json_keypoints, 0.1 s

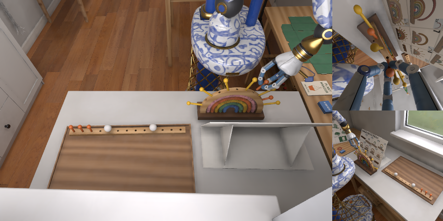R 355 124 206, 3 -49 -87, 53 -73 43, 3, tips 0 -7 146, 11 6 146, -7 4 146. Base. Camera 945 -197 836, -59 -6 -81, -4 100 -4
{"arm": {"points": [351.3, 182.7, 310.4, 348.7, 131.9, 201.0, 360.8, 115.1, 211.0], "thumb": [0.0, -7.2, 145.7], "index": [11.2, 6.1, 146.0], "middle": [-7.3, 4.4, 146.2]}, "base": [0.0, 0.0, 0.000]}

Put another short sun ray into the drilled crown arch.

{"arm": {"points": [346.8, 181.4, 305.9, 347.0, 129.1, 197.4, 357.6, 114.6, 206.2], "thumb": [0.0, -3.7, 143.8], "index": [3.3, 3.0, 142.1], "middle": [-1.0, 2.4, 143.0]}, "base": [0.0, 0.1, 0.000]}
